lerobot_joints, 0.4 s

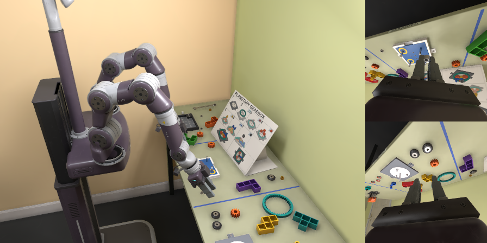R joints 25 8 53 101 1 -16 -1, 436 -368 162, 50 -24 -83, 43 90 0, 31. L joints -24 28 30 111 -3 -12 2, 418 22 122, 34 -16 -93, 43 90 0, 14. Torso joints 770. Base. Camera 138 -1214 1040, 18 83 -52, 97 -23 -2
{"right_j1.pos": 24.9, "right_j2.pos": 8.3, "right_j3.pos": 53.2, "right_j4.pos": 101.1, "right_j5.pos": 1.3, "right_j6.pos": -16.4, "right_j7.pos": -1.0, "right_grip.pos": 32, "left_j1.pos": -24.3, "left_j2.pos": 28.2, "left_j3.pos": 30.0, "left_j4.pos": 111.4, "left_j5.pos": -2.9, "left_j6.pos": -11.7, "left_j7.pos": 2.0, "left_grip.pos": 15, "t1.pos": 770.3, "forward.pos": 0.0, "left.pos": 0.0, "turn_left.pos": 0.0}

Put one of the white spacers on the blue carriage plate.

{"right_j1.pos": 24.7, "right_j2.pos": 8.2, "right_j3.pos": 53.2, "right_j4.pos": 101.2, "right_j5.pos": 1.9, "right_j6.pos": -16.3, "right_j7.pos": -1.5, "right_grip.pos": 32, "left_j1.pos": -24.1, "left_j2.pos": 28.2, "left_j3.pos": 30.0, "left_j4.pos": 111.4, "left_j5.pos": -3.6, "left_j6.pos": -11.8, "left_j7.pos": 2.5, "left_grip.pos": 13, "t1.pos": 770.3, "forward.pos": -19.4, "left.pos": -11.0, "turn_left.pos": 0.0}
